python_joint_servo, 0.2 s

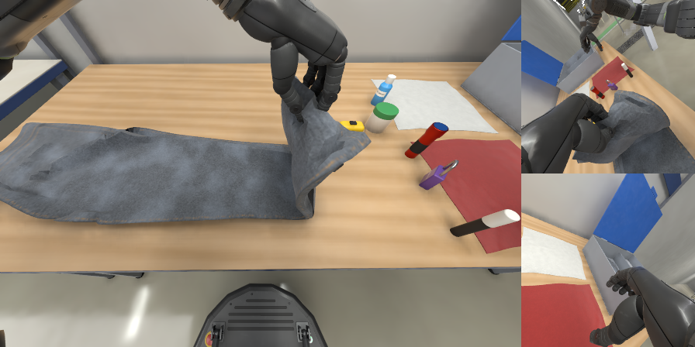R joints 135 97 -70 123 63 -103 49, 399 -527 202, 24 -20 -95, 73 -61 31, 78, tips 15 0 124, 21 93 126, 4 93 125, -13 93 122, -27 92 108. L joints 127 24 -75 98 120 -67 -11, 438 -60 194, 0 -11 -99, 0 99 -11, 0, tips 18 -48 121, 21 -63 127, 3 -57 126, -12 -52 121, -27 -53 109. Torso joints 102. Base. Head 0 38. Camera 228 -2 350, 56 0 -83, 0 -100 0
right.servo_j([2.363, 1.694, -1.224, 2.149, 1.100, -1.791, 0.857])
right.gripper.move(0.078)
right.move_thumb(0.015, 0.000, 0.124)
right.move_index(0.021, 0.093, 0.126)
right.move_middle(0.004, 0.093, 0.125)
right.move_ring(-0.013, 0.093, 0.122)
right.move_little(-0.027, 0.092, 0.108)
left.servo_j([2.223, 0.427, -1.300, 1.706, 2.091, -1.170, -0.186])
left.gripper.move(0.000)
left.move_thumb(0.018, -0.048, 0.121)
left.move_index(0.021, -0.063, 0.127)
left.move_middle(0.003, -0.057, 0.126)
left.move_ring(-0.012, -0.052, 0.121)
left.move_little(-0.027, -0.053, 0.109)
torso.move(0.102)
base.move(0.000, 0.000, 0.000)
head.move(0.001, 0.665)

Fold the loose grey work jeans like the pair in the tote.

right.move_ring(-0.013, 0.094, 0.122)
right.move_little(-0.027, 0.095, 0.107)
left.servo_j([2.202, 0.502, -1.269, 1.745, 2.110, -1.191, -0.210])
left.move_thumb(0.022, -0.083, 0.096)
left.move_index(0.020, -0.030, 0.111)
left.move_middle(0.005, -0.044, 0.118)
left.move_ring(-0.012, -0.051, 0.121)
left.move_little(-0.027, -0.054, 0.109)
head.move(0.003, 0.664)
